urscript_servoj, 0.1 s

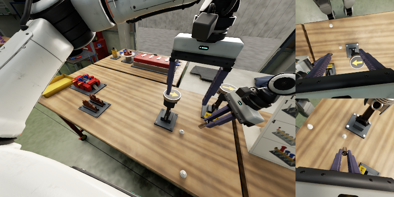R joints 105 47 -112 96 120 -63 114, 482 -155 111, -3 41 -91, 97 23 7, 19. L joints 113 9 -84 82 -68 101 -109, 419 -11 291, 1 0 -100, 10 99 0, 105. Torso joints 384. Base. Head 19 44. Camera 148 28 507, 68 24 -69, 33 -94 0
servoj([1.8269, 0.8276, -1.9631, 1.6674, 2.0867, -1.0909, 1.9858]) # right
rq_move(217) # right
servoj([1.9783, 0.1557, -1.4741, 1.4385, -1.1906, 1.7700, -1.9028]) # left
rq_move(46) # left
set_torso([0.384])
set_base([0.000, 0.000, 0.0000])
set_head([0.3388, 0.7604])

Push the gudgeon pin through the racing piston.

servoj([1.7689, 0.8782, -1.9209, 1.6507, 2.2022, -1.0287, 1.9069]) # right
rq_move(255) # right
servoj([2.0050, 0.1201, -1.4504, 1.5425, -1.1356, 1.7383, -1.6870]) # left
set_base([0.000, 0.000, -0.0003])
